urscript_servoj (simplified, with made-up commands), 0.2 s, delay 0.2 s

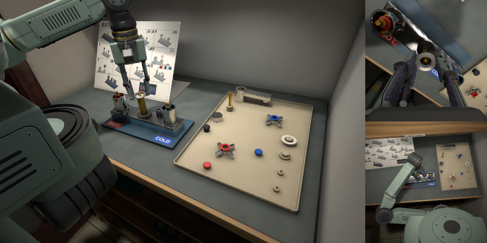R joints -96 108 60 122 59 104 96, 524 167 134, 0 0 -100, 76 -65 0, 36. Torso joints 582. Base. Camera 190 -288 403, 61 53 -59, 61 -79 -9
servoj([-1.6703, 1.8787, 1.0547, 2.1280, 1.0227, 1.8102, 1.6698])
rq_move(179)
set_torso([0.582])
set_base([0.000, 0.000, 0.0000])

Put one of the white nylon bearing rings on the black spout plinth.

servoj([-1.6726, 1.8648, 1.0705, 2.1459, 1.0396, 1.7981, 1.6652])
rq_move(186)
